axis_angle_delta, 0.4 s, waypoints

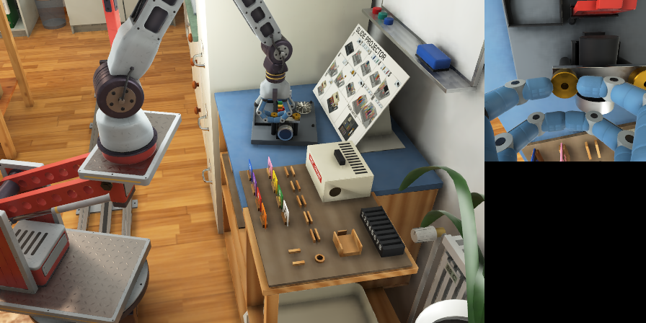R 688 226 89, 0 1 -100, 100 10 0, 20, tips 18 -18 129, 18 18 130, -18 5 129, -18 -5 128. Base. Camera 821 -1081 924, -14 78 -61, 99 17 -1

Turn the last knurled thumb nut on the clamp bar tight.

position: -0.4 -0.1 0.0; rotation: 0.00 0.00 -1.00 15.4; gripper: 0.5; thumb: 0.0 2.1 -1.3; index: 0.0 -3.2 -2.2; middle: 0.0 -2.7 -2.2; ring: 0.0 2.7 -2.2
base: 0.0 0.0 0.0
